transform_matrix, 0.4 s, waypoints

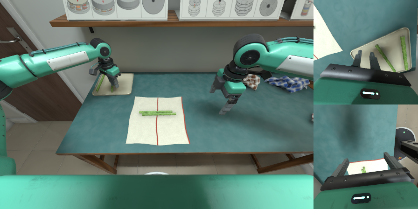R 446 -258 944, 0 0 -100, -100 -1 0, 110. L 642 247 867, 1 -1 -100, 54 84 0, 25. Base. Head 0 50. Camera 132 0 1296, 64 0 -77, 0 -100 0
right matrix: 0.014 -1.000 0.004 0.446 -1.000 -0.014 0.000 -0.258 0.000 -0.004 -1.000 0.944; gripper: 0.110
left matrix: -0.839 0.544 0.007 0.642 0.544 0.839 -0.009 0.247 -0.011 -0.004 -1.000 0.867; gripper: 0.025
base: 0.000 0.000 0.000
head: -0.002 0.874

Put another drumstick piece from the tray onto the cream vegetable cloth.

right matrix: 0.014 -1.000 0.004 0.446 -1.000 -0.014 0.000 -0.258 0.000 -0.004 -1.000 0.945
left matrix: -0.974 0.228 0.015 0.695 0.228 0.974 -0.009 0.332 -0.017 -0.005 -1.000 0.867
head: -0.002 0.871
